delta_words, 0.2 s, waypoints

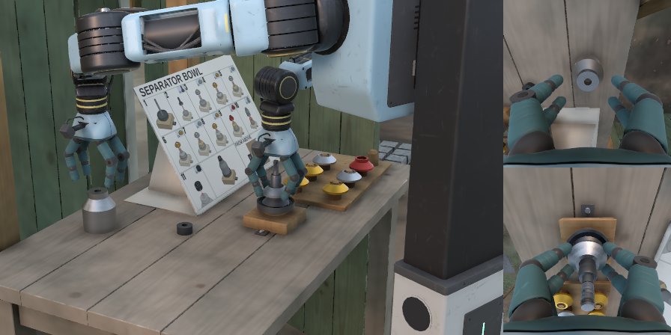R 51 577 1501, 1 100 0, -89 1 46, 41, tips 18 -28 130, 19 29 131, -19 29 131, -19 -28 130. L -310 537 1478, 1 100 0, -89 1 46, 66, tips 19 41 131, 19 -41 131, -19 -41 131, -19 41 131. Base. Camera 640, 0 33 94, 100 0 0

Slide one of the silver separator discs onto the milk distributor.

R down 9 tipaway 0 close 15t500508498i500487497m500488497r500512497 L right 0 open 1t500501500i500500500m500500500
